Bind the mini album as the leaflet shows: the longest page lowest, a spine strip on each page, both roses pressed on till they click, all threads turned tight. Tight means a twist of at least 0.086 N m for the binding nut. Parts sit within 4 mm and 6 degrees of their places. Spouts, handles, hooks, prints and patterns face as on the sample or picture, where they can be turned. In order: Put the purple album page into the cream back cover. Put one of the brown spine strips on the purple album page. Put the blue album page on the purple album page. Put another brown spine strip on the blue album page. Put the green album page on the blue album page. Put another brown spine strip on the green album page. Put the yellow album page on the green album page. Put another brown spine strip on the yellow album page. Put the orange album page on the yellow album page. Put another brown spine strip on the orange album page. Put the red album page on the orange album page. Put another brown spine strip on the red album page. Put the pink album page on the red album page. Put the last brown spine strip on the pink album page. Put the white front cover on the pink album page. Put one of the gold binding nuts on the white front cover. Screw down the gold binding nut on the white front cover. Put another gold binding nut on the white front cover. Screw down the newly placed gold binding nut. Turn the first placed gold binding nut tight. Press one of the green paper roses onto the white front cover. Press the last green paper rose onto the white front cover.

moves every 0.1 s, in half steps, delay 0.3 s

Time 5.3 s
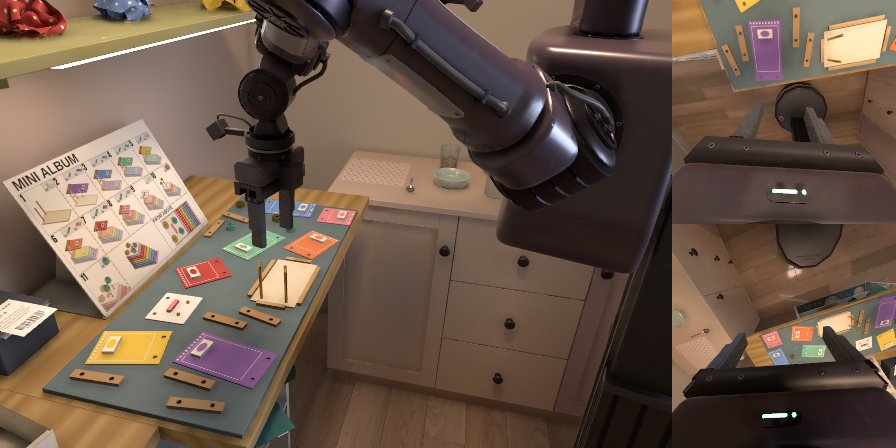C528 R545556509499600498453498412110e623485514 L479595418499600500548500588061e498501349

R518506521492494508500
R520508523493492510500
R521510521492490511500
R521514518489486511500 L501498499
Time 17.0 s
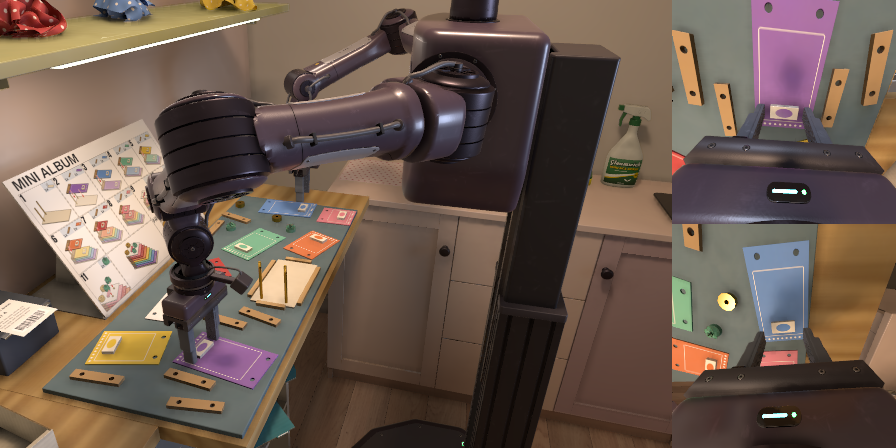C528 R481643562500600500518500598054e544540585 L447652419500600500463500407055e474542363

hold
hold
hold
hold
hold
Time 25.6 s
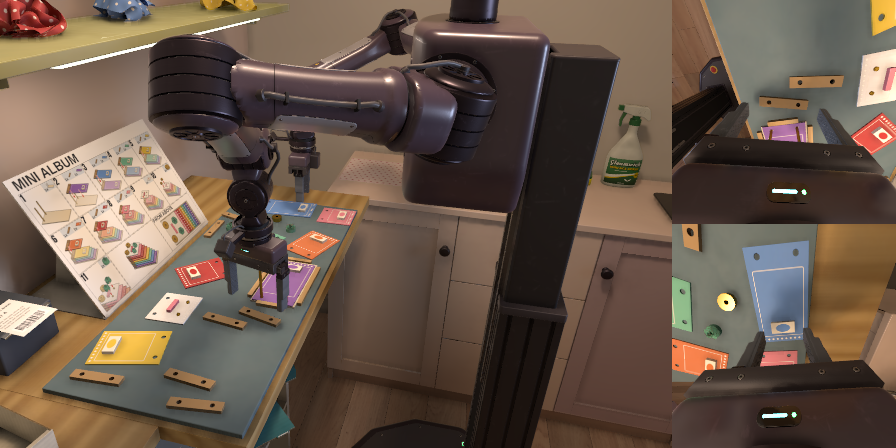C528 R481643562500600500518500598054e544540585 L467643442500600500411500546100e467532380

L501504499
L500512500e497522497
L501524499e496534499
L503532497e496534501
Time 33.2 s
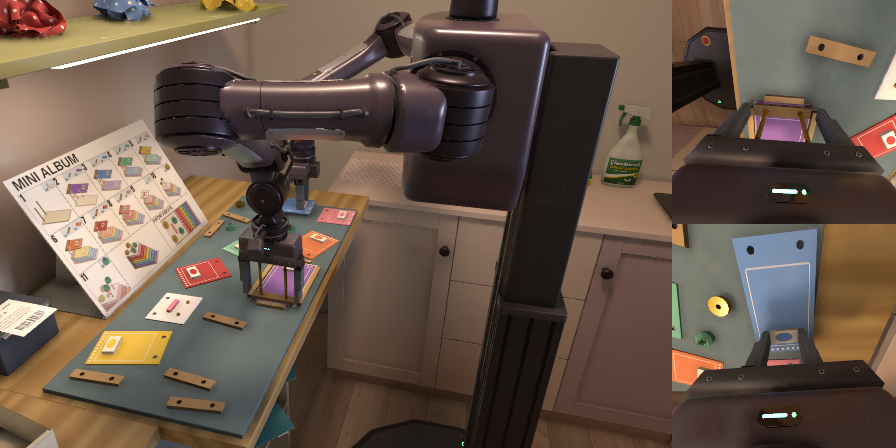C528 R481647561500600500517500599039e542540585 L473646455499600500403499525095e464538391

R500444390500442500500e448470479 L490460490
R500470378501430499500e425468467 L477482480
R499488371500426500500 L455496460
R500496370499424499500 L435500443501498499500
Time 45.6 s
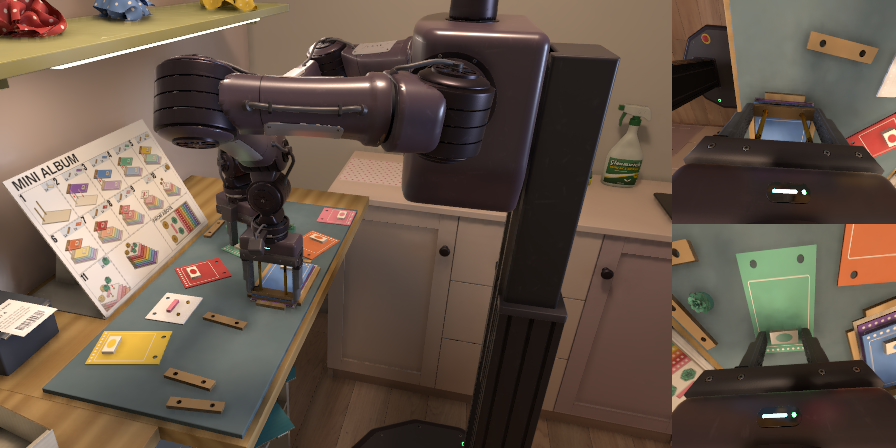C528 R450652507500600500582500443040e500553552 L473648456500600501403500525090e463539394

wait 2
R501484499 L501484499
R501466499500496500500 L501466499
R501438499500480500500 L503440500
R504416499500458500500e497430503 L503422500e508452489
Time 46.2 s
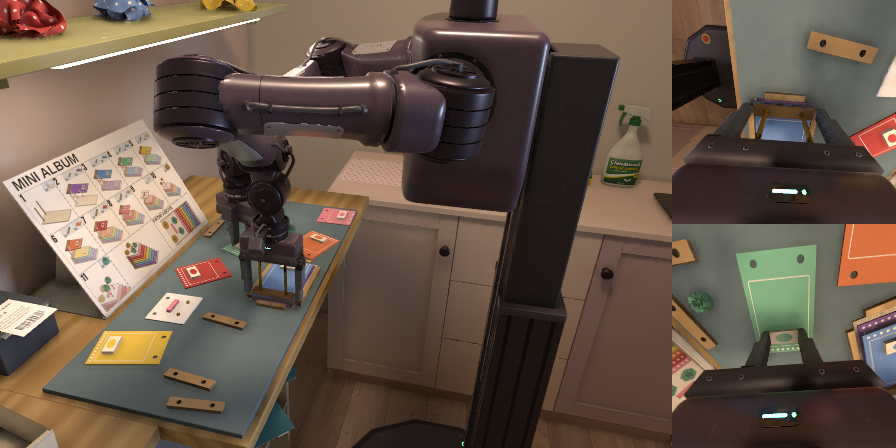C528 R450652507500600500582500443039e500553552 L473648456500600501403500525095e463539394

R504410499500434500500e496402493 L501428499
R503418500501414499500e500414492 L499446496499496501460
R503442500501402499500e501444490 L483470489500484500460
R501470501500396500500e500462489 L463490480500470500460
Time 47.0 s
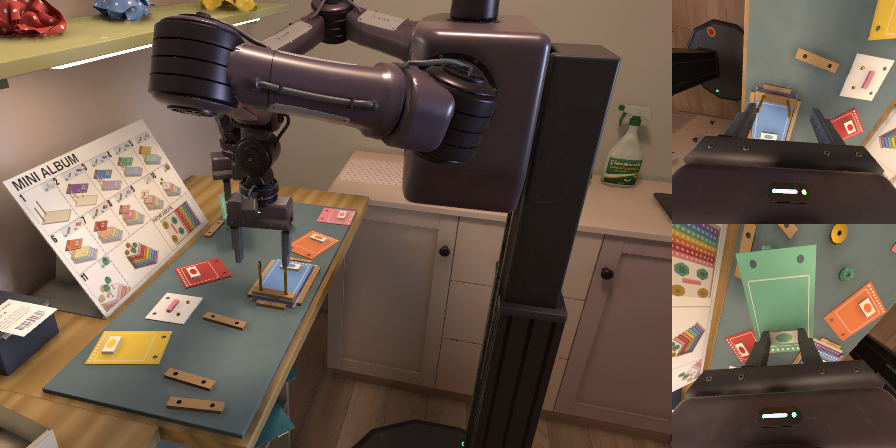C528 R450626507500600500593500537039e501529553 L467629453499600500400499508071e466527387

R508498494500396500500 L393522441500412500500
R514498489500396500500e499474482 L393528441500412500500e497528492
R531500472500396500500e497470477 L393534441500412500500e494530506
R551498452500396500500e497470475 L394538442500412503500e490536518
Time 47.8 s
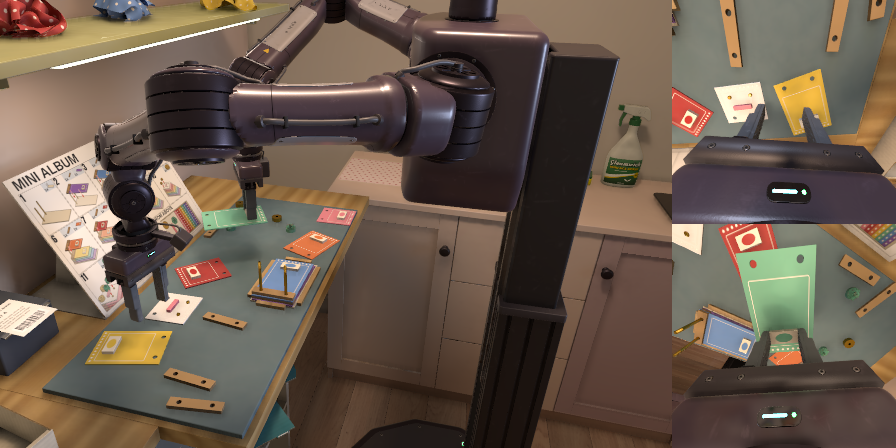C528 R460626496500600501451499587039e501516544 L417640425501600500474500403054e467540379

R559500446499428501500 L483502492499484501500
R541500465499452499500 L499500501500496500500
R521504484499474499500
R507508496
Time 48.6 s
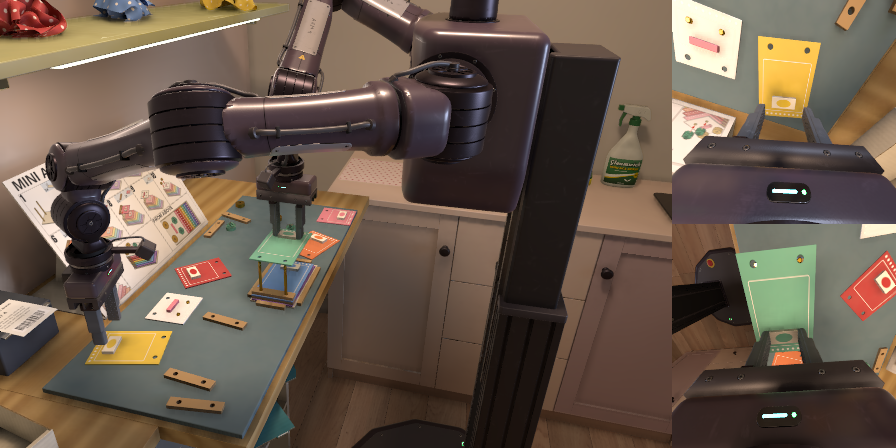C528 R479628478500600500403500525039e499511533 L407643420500600500503500400054e465544384

hold
hold
hold
hold
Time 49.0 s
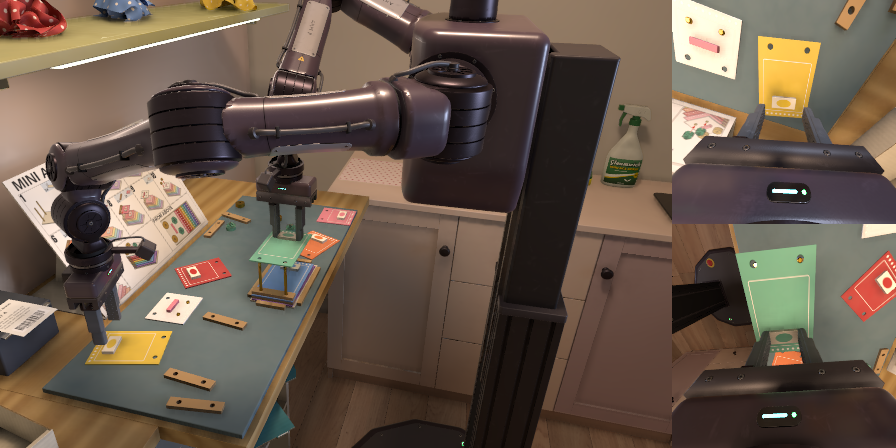C528 R479628478500600500403500525039e498511533 L407643420500600500503500400054e465544383

hold
R503498503 L504496501
hold
hold
R501500501
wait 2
R501500501
R501508501
R503518500
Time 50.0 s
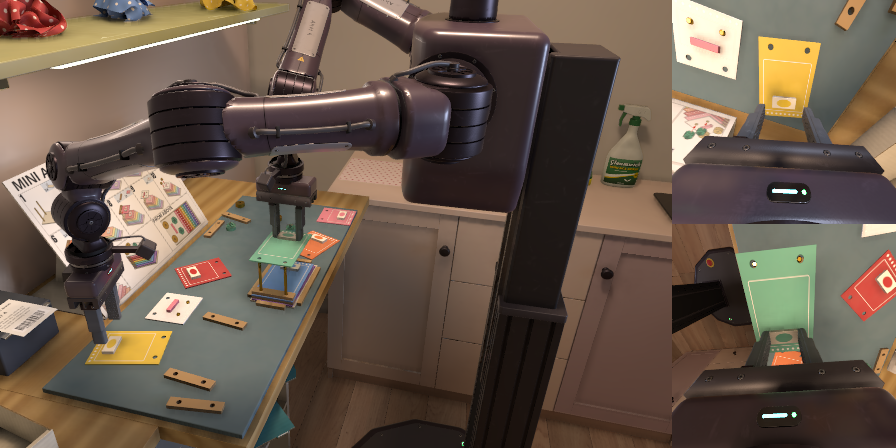C528 R479628478500600500403500525039e498511533 L407643420500600500503500400054e465544383

R503522500
R501520501
R503514503
R503506503
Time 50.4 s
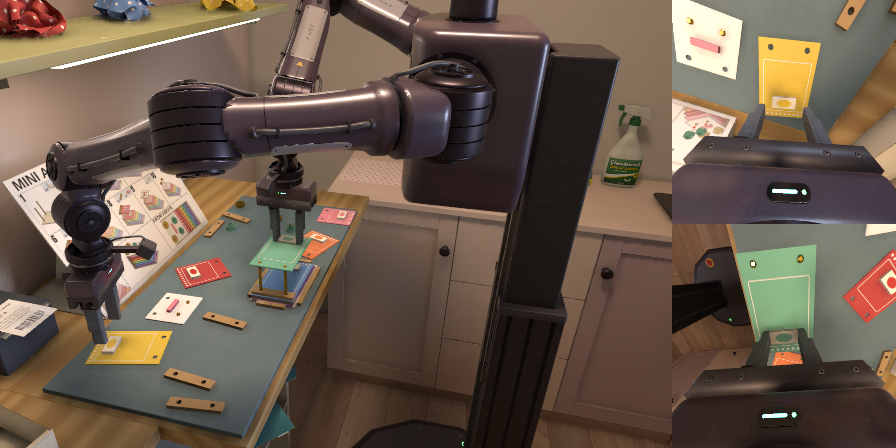C528 R479631478500600500403500525039e497513532 L407643420500600500503500400054e465544383

hold
hold
R503506500
R503518500
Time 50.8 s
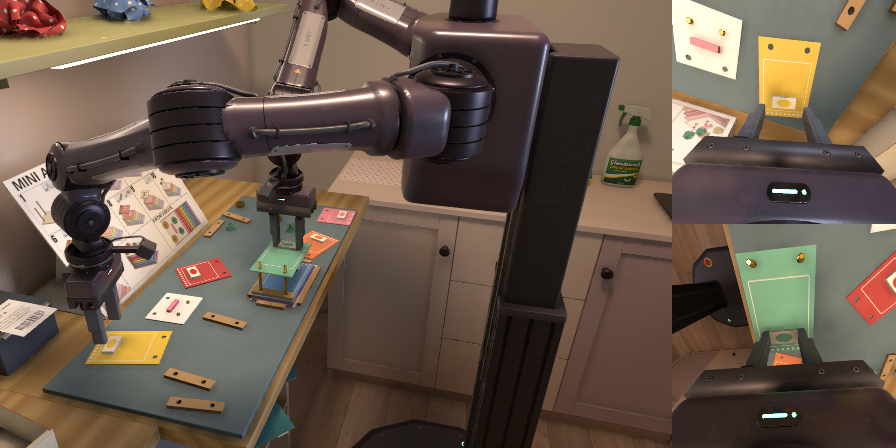C528 R479634478500600500403500525039e496515532 L407643420500600500503500400054e465544383

R503534500
R501544501
R501540501
R503532503
R504518501
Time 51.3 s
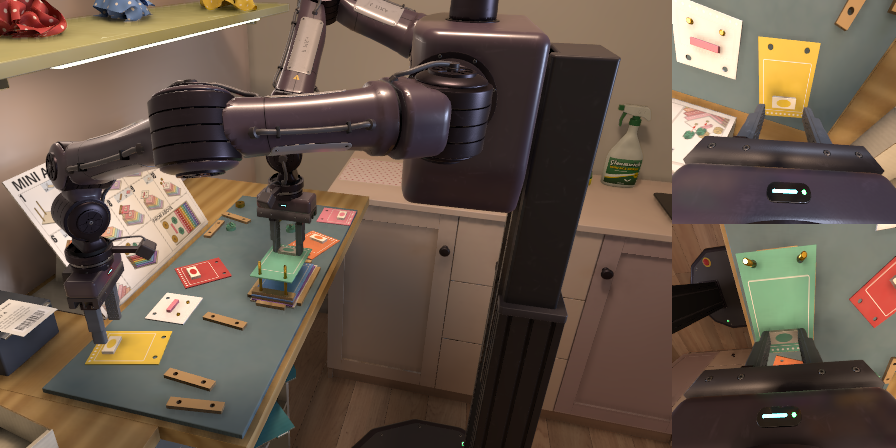C528 R479638478500600500403500525039e495518531 L407643420500600500503500400054e465544383

R503504500500500500510
hold
hold
hold
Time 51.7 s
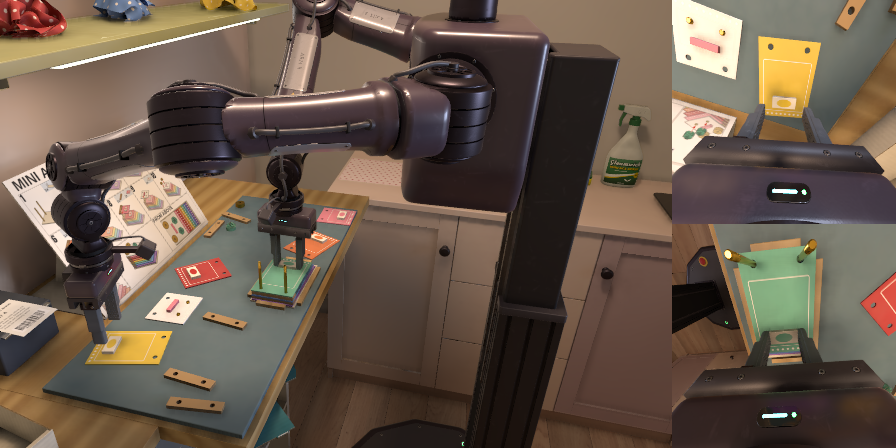C528 R479646478500600500403500525039e493523529 L407643420500600500503500400054e465544383

R503500503
hold
hold
hold
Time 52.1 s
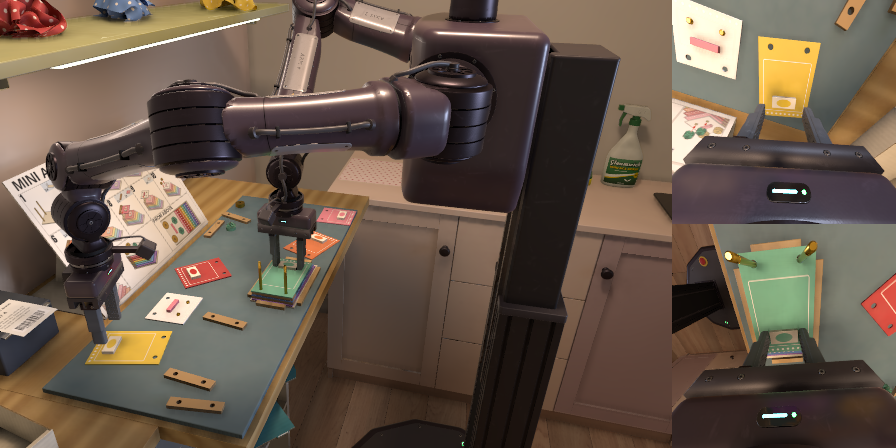C528 R479646478500600500403500525049e493523529 L407643420500600500503500400054e465544383

R501488501
R500478506500500500540
R492482520499500501540
R480492537499502501540
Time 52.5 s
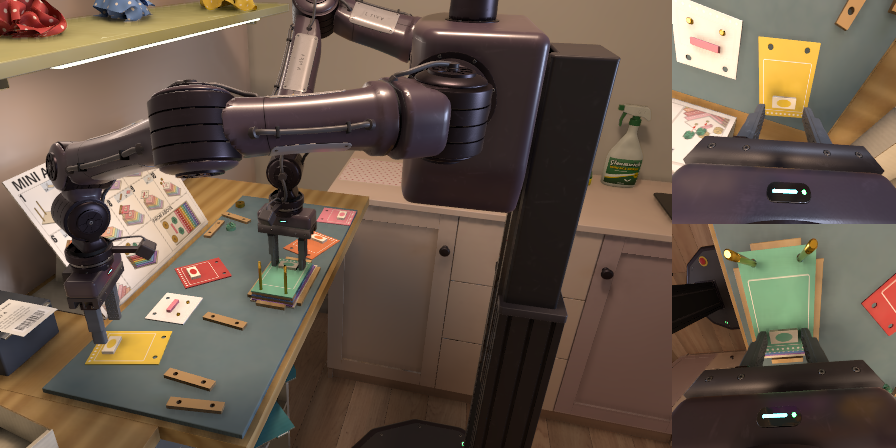C528 R479645478500600500403500525049e493523529 L407643420500600500503500400054e465544383

R465496564500506500540e513512552 L503498503
R453498586500510500540e520534579
R446500602500512500539e527542586
R442500609500514500500e530540575
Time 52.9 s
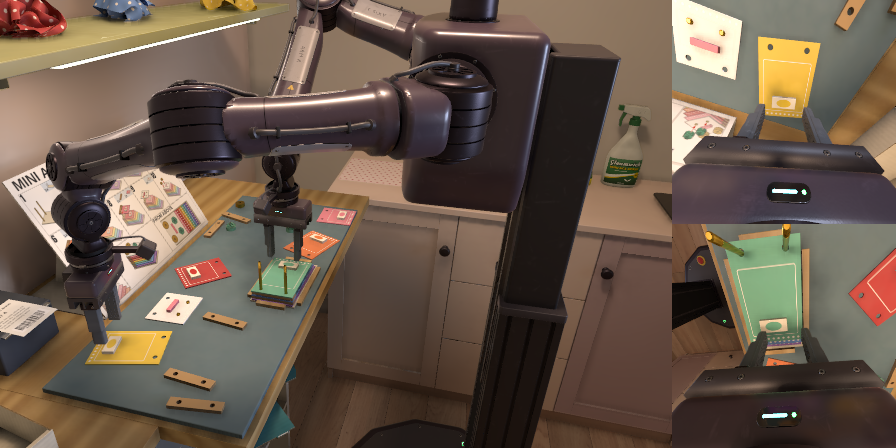C528 R475643483500600500403500526055e495521533 L407643420500600500503500400054e465544383

R441498610501516501500e527528555
R441498607501518501500e523528542
R441498607501516501500e517528531
R438498607500514500500e513532524
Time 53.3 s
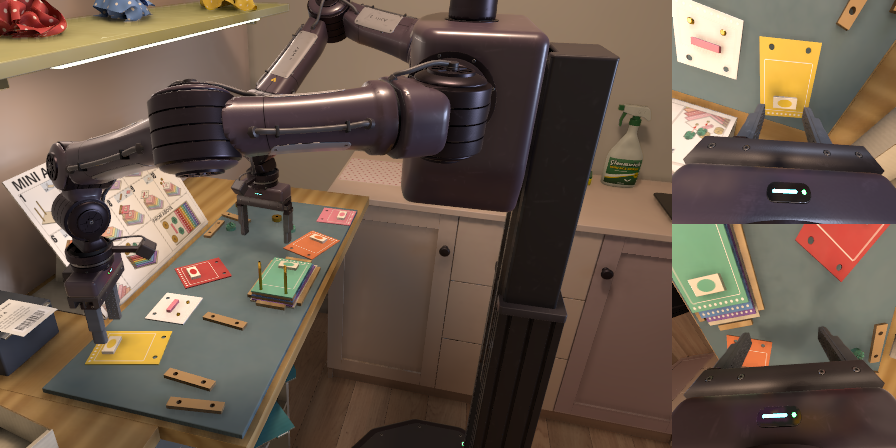C528 R462643506500600499407500536101e500528551 L407643420500600500503500400054e465544384

R441498605500514500500e504534513
R446500599501512501500e496522499
R456500581501508501500e490518490
R467500558501506501500e489524489
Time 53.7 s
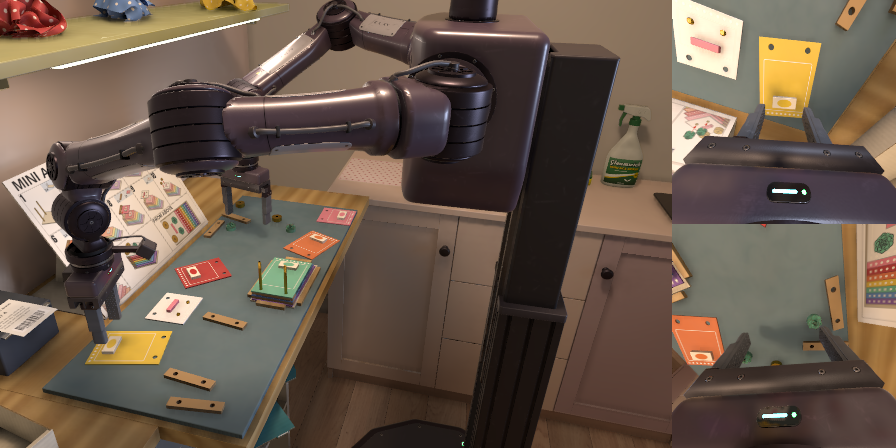C528 R447642533500600499412501548101e506535561 L407643420500600500503500400054e465544383

R483500531e490518490
R496500510e492510492
R501500501e493506493
R503500500e493506490
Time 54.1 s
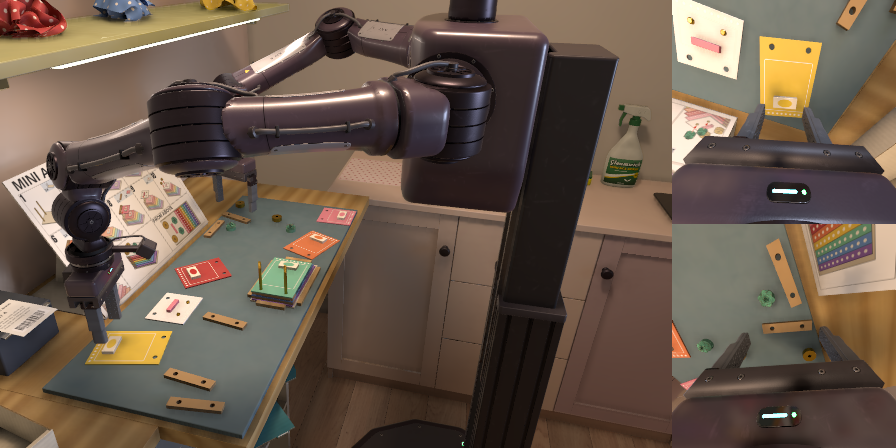C528 R439643546500600500415500552101e505538560 L407643420500600500503500400054e465544383

Re493506490
hold
hold
hold
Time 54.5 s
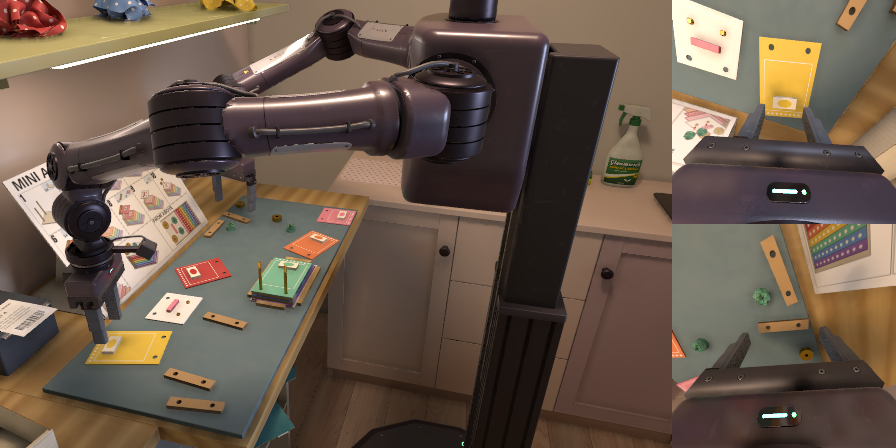C528 R438643547500600500415500552101e505539560 L407643420500600500503500400054e465544383

hold
hold
R503498497
hold
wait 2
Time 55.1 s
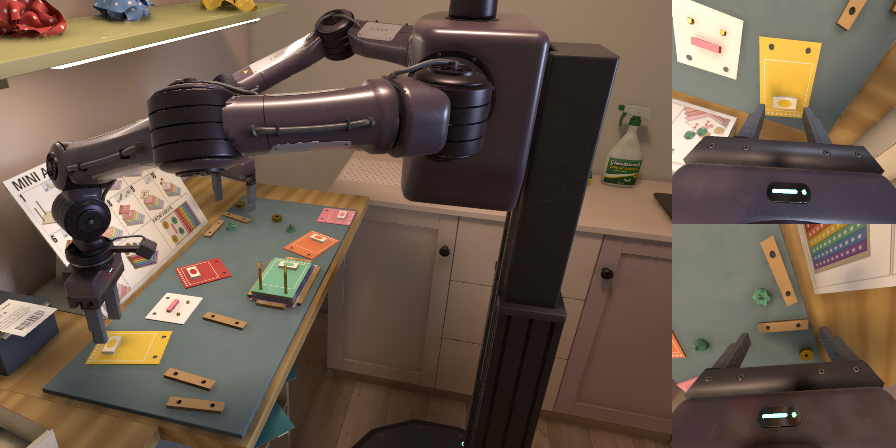C528 R438643547500600500415500552101e505539560 L407643420500600500503500400054e465543383

R503504500
R506510500
R506522500
R503532500
R501532499
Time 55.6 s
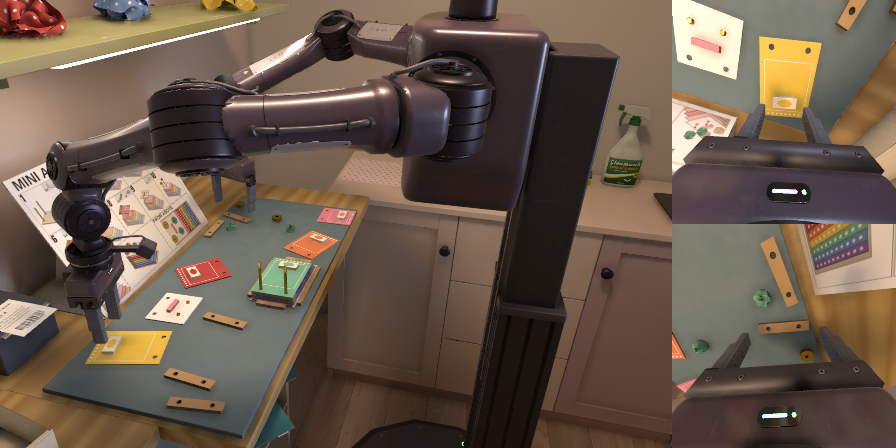C528 R439645547500600500415500552101e505540560 L407643420500600500503500400054e465543383

R503526500
R503516500
R503506500
hold
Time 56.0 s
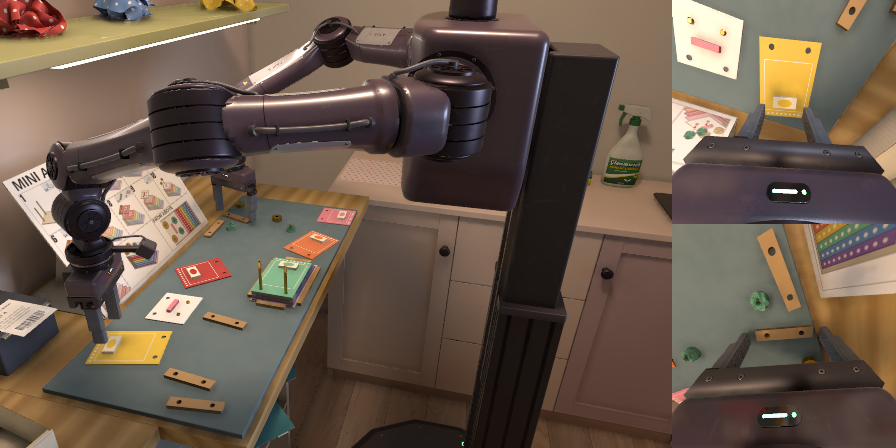C528 R439651547500600500415500552101e504543558 L407643420500600500503500400054e465543383

hold
R503498500500500500474
hold
hold
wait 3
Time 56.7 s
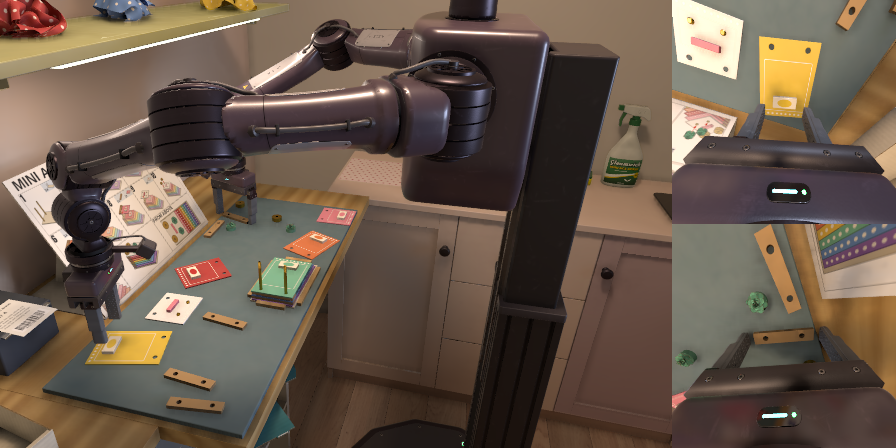C528 R438652547500600500415500552101e503544558 L407643420500600500503500400054e465543383

hold
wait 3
R504484499
R506466497
R507438487
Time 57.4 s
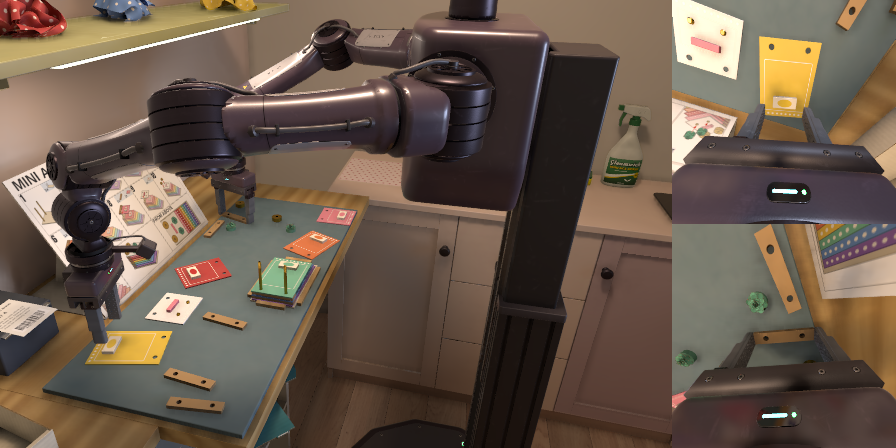C528 R439652547500600500415500552085e503544558 L407643420500600500503500400054e465543383

R514416472
R524404445500496500500
R534406421499494499500
R540420398500492497500
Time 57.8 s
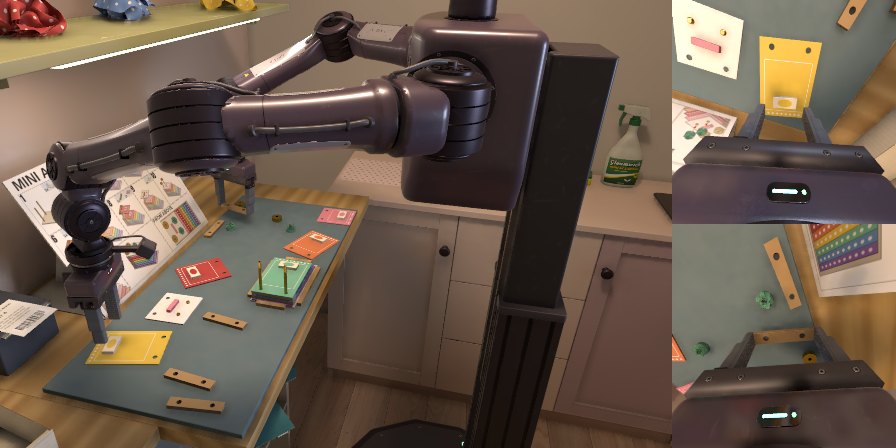C528 R440640544499600500415499552085e506537561 L407643420500600500503500400054e465543383

R544440385500492497500
R547468380500490500500
R548488381500486500500
R547498383499484499500e467488451
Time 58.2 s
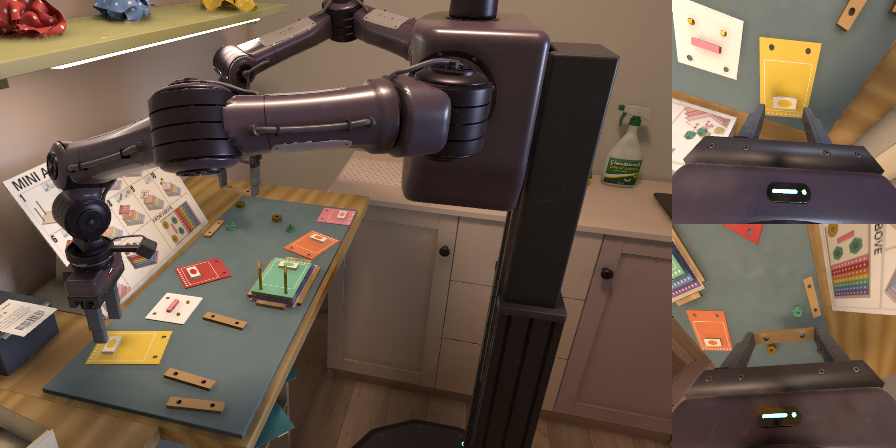C528 R447624526500600500412500548085e508530561 L407643420500600500503500400054e465543383

R547500383499484499500e465476436
R547500383500486500500e465486434
R547498383500486500500e465500431
R547498383499488499500e466504426
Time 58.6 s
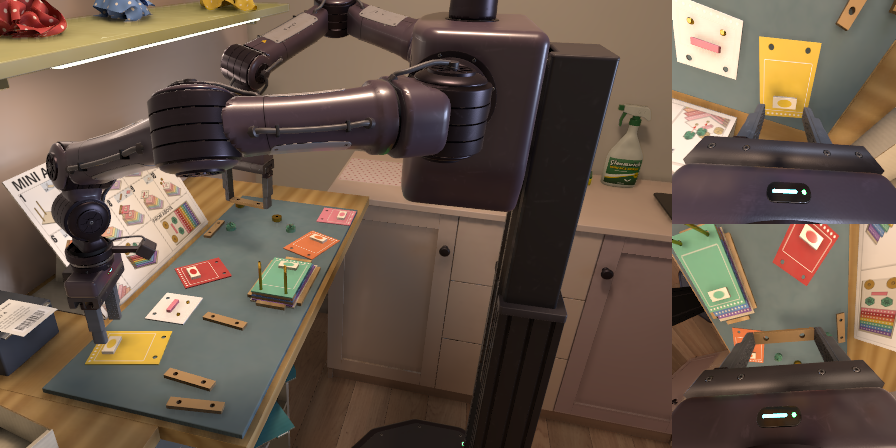C528 R456621500500600500408500538085e503526554 L407643420500600500503500400054e465544383

R545500387497490500500
R541500397499492501500
R535498414500494500500
R525498441500496500500
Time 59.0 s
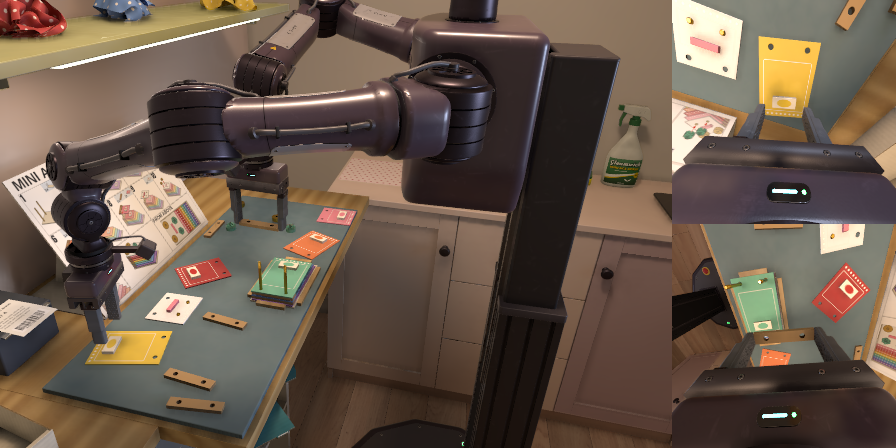C528 R468621470500600500404500528085e494525534 L407643420500600500503500400054e465544383

R517500466
R510506487
R504510499
R503508503
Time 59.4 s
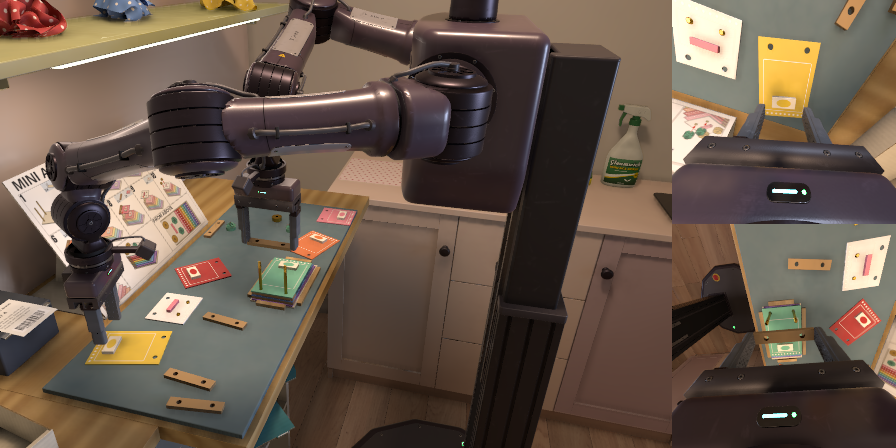C528 R473621456500600501403500525085e491526524 L407643420500600500503500400054e465544384

R501504501
hold
hold
R503498503
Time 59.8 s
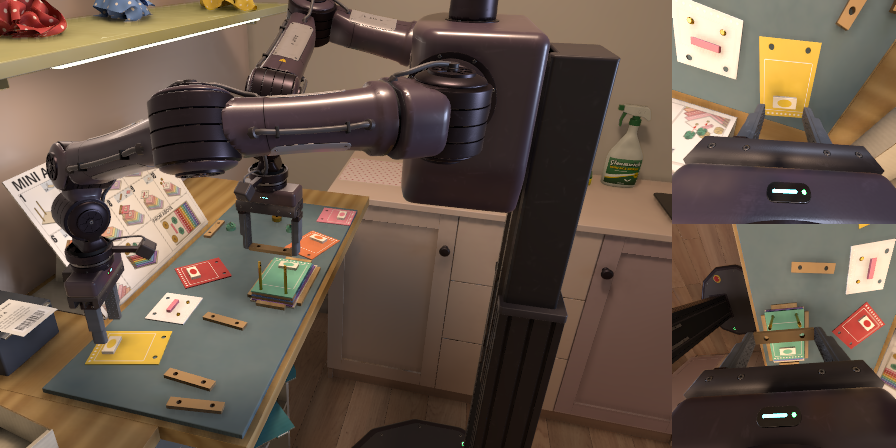C528 R473623455500600500403500525085e490527522 L407643420500600500503500400054e465544384

hold
hold
hold
R503498503
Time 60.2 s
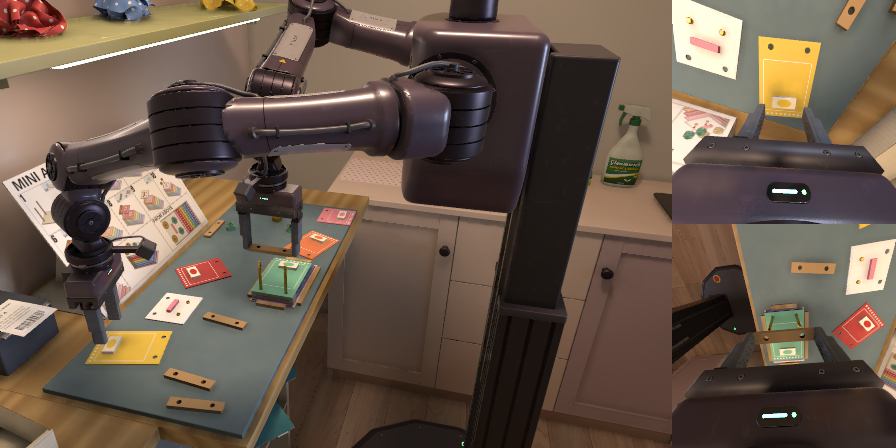C528 R473623455500600500403500525085e490527522 L407643420500600500503500400054e465544384

hold
R503500503
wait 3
R503504503
R503512503500498500500
R501524501
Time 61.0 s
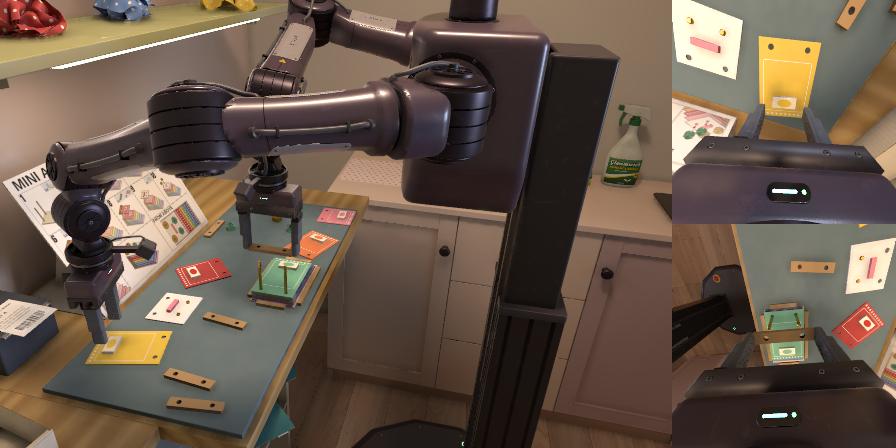C528 R473623456500600500403500525085e490527522 L407643420500600500503500400054e465544384

R503534500
R501536501499500501500
R501534501
R503524503
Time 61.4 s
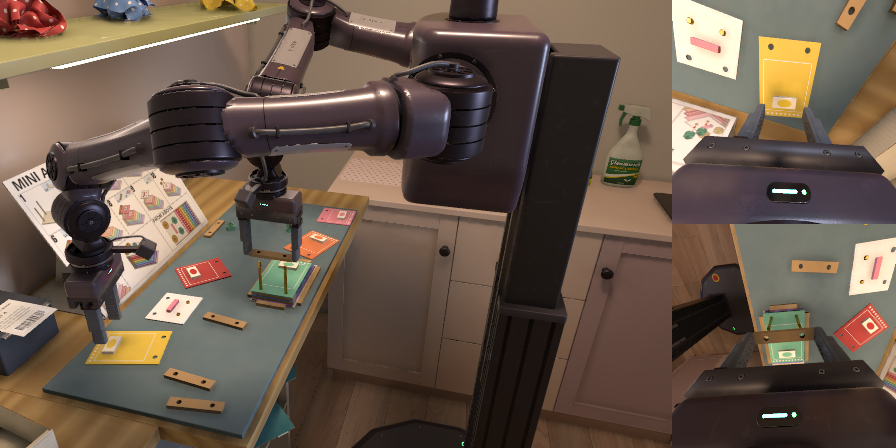C528 R473628456500600500403500524085e490529522 L407643420500600500503500400054e465544384

R504512501
hold
hold
hold
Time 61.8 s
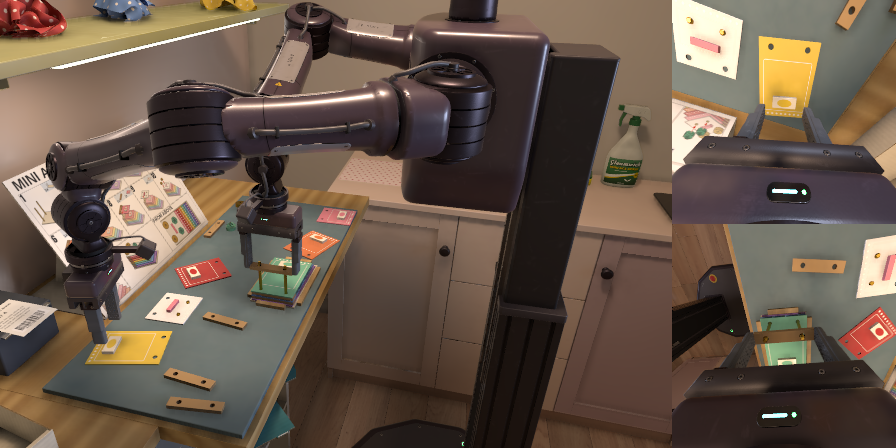C528 R473634456500600500403500524085e489533521 L407643420500600500503500400054e465544384

R501508501 L504504501
R501518501 L504512501
R503532503 L504522501
R503542503 L503530500
R504540501 L503530500
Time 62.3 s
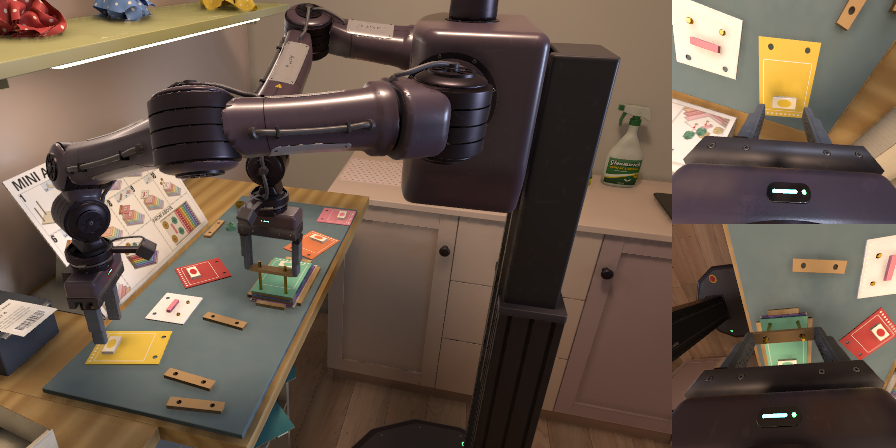C528 R473635456500600500403500524085e489534521 L407644420500600500503500400054e465544384

R501528501 L504524501
R503514500 L504512501
R503504503500502500500 L501502501
hold
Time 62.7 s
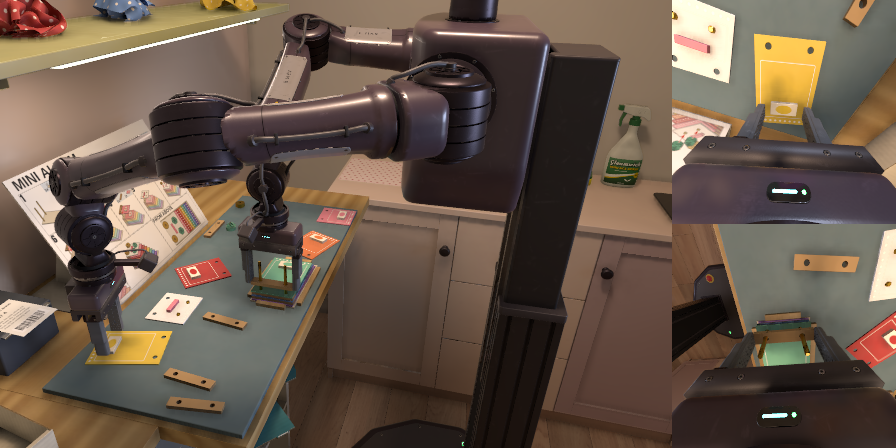C528 R473644456500600500403500524085e489539519 L407650420500600500503500400054e465548385

hold
R503498500500500500510 L504498501500500500474
hold
hold
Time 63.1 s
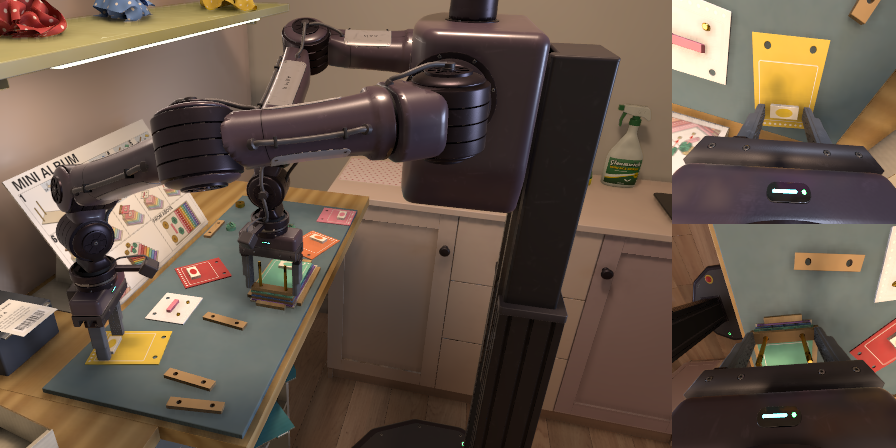C528 R473646456500600500403500525085e488540519 L407652420500600500503500400054e465549386

hold
hold
hold
hold
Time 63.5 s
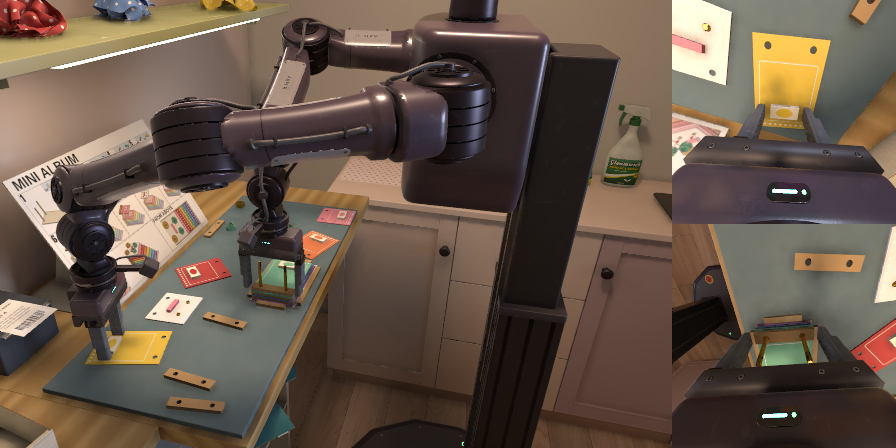C528 R473646456500600500403500525095e488540519 L407652420500600500503500400043e465549386

hold
R501484501
R501466501
R503442503
R504428501
